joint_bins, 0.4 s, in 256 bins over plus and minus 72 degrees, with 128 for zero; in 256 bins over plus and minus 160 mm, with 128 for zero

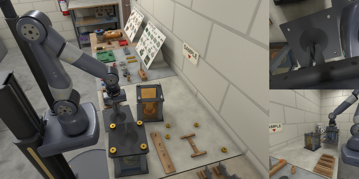R joints 7 4 127 0 49 83, 289 -27 990, 0 0 -100, -100 -1 0, 9. Torso joints 535. Base. Camera 257 -685 1652, 16 76 -63, 97 -24 -5

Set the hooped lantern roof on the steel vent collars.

126 112 105 128 167 121 0 128 128 128 128
